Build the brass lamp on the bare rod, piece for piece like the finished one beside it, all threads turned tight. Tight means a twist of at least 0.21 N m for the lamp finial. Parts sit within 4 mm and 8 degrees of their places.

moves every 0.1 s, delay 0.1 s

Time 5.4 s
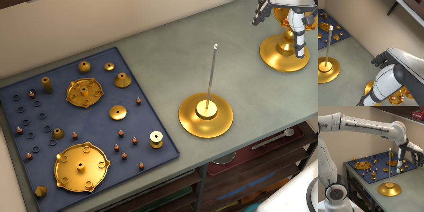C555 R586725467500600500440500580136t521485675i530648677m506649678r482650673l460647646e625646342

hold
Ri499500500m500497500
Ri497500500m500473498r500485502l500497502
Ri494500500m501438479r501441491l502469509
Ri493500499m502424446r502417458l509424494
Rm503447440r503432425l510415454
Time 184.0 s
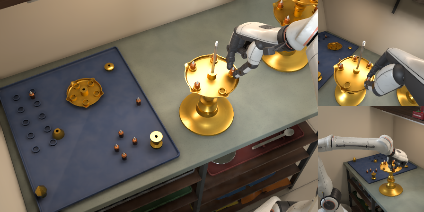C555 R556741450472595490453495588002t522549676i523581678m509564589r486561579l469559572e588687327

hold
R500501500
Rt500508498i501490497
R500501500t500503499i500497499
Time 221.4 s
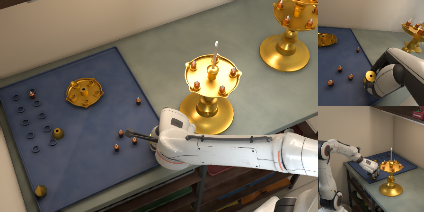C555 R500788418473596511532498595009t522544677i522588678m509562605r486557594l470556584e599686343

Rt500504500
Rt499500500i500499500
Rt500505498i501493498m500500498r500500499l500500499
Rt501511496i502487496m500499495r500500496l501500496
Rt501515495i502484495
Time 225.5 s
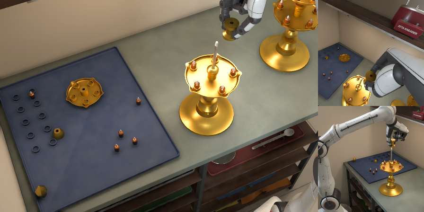C555 R554699452475595484437496577006t521548676i522586678m510564589r486561580l469560573e589685347

R500504504499495499500
R487505496500498499500
R484504493500499499500
R490502495
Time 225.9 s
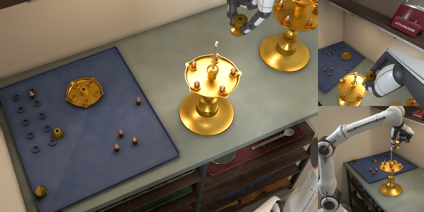C555 R552701452476595482433497574006t521548676i522586678m510564589r486561580l469560573e589685348

hold
hold
R492499496
R482499493
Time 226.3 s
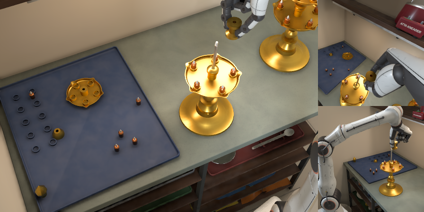C555 R549702451477595482433498574006t521548676i522586678m510564589r486561580l469560573e589685347

R479499491
R481500492
R488502495
R495503497
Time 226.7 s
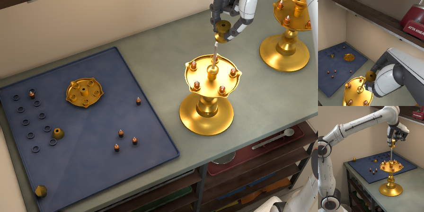C555 R542702448477596481433498574006t521548676i522586678m510564589r486561580l469560573e589685345

R499504498
R500504499
R501502500
R502501500
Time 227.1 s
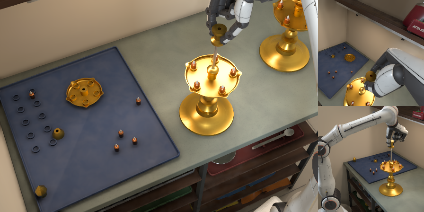C555 R541704448477596482433498574006t521548676i522586678m510564589r486561580l469560573e590685343

R501501501
hold
R499500501
R498500500
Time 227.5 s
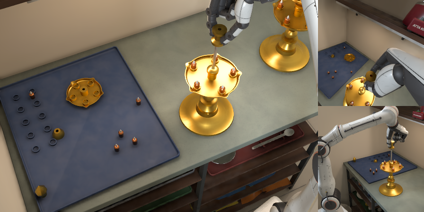C555 R541705448477596482433498574006t521548676i522586678m510564589r486561580l469560573e590685344

R499500499
R500500498
R501500498
R501500499
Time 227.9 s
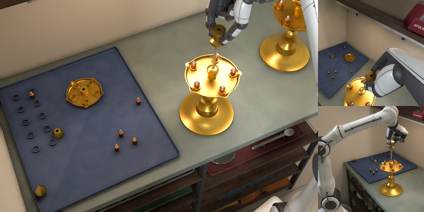C555 R540705448477595482433498574006t521548676i522586678m510564589r486561580l469560573e590685343

R501501500
R501502501
hold
hold
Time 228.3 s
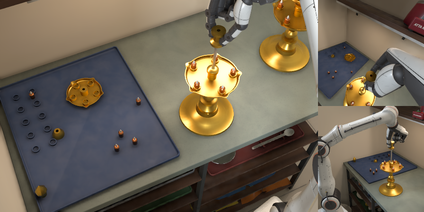C555 R541706448477595482433498574006t522548676i522586678m510564589r486561580l469560573e590685343

hold
hold
R501508499
R501518500
R501529500
